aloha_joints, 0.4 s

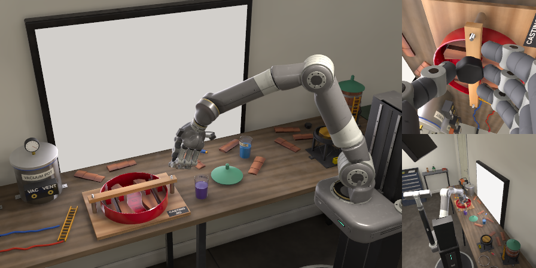R joints 34 21 -4 100 -6 36 -137, 582 -404 193, 36 -28 -89, 9 96 -26, 32, tips 0 -28 176, 30 23 178, 0 28 178, -30 22 177. Torso joints 680. Base. Camera 1121 1040 1226, -35 -79 -51, -92 40 1
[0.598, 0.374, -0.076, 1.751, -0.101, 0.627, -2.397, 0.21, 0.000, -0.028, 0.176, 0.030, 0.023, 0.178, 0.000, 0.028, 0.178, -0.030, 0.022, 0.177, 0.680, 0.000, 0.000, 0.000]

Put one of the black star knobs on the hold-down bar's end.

[0.672, 0.516, -0.035, 1.542, -0.107, 0.911, -2.547, 0.11, 0.000, -0.024, 0.175, 0.030, 0.023, 0.178, 0.000, 0.022, 0.177, -0.030, 0.023, 0.177, 0.680, 0.000, 0.000, 0.000]
